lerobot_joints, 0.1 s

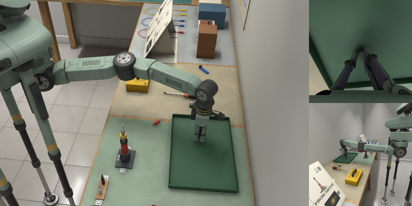R joints 44 98 97 41 79 92 -23, 523 -630 29, 0 0 -100, -88 -48 0, 18. Torso joints 611. Base. Camera -290 -1069 1038, 56 48 -67, 65 -76 0
{"j1.pos": 44.4, "j2.pos": 98.3, "j3.pos": 97.0, "j4.pos": 40.8, "j5.pos": 79.1, "j6.pos": 91.8, "j7.pos": -23.3, "grip.pos": 15, "t1.pos": 610.8, "forward.pos": 0.0, "left.pos": 0.0, "turn_left.pos": 0.0}

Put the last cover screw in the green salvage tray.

{"j1.pos": 44.7, "j2.pos": 99.4, "j3.pos": 96.6, "j4.pos": 40.1, "j5.pos": 78.8, "j6.pos": 93.0, "j7.pos": -23.0, "grip.pos": 15, "t1.pos": 610.9, "forward.pos": 0.0, "left.pos": 0.1, "turn_left.pos": 0.0}
